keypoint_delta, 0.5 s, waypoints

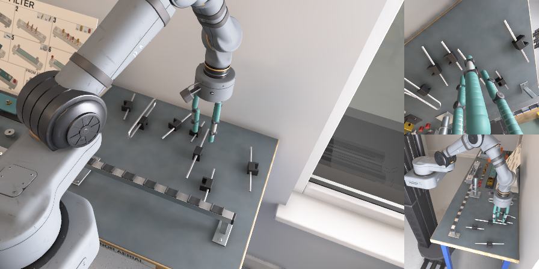R 90 664 715, 1 100 0, 99 -1 -15, 50. Base. Camera 1586, 8 69 72, 99 -11 0

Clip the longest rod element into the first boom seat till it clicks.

R496487486499501499499501502 B500500500
